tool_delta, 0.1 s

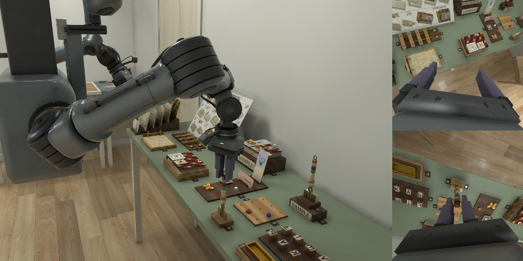R 93 417 848, 0 100 0, -79 0 61, 22. L -258 293 1358, 58 81 -10, -9 -5 -99, 94. Base. Camera 572, 1 31 95, 100 -2 0

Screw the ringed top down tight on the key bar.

R500500500500500448500 L500500500 B500500500
